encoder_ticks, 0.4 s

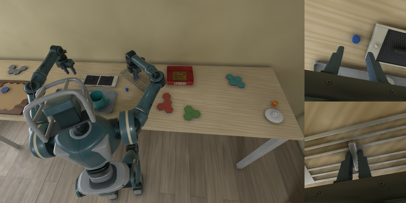R joints 105 39 -107 73 -79 87 -94, 566 -276 20, 2 -3 -100, -81 -58 0, 11. L joints 106 17 -101 40 104 -96 8, 630 204 97, 3 0 -100, -25 -97 -1, 46. Torso joints 266. Base. Camera -361 -311 954, 58 -5 -81, -15 -99 -5
3241,2493,835,2874,1149,3034,978,11,3253,2239,898,2498,3232,956,2135,46,266,0,0,2048

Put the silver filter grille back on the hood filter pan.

3272,2474,854,2857,1164,3079,970,0,3253,2238,898,2496,3232,956,2134,46,266,0,0,2048
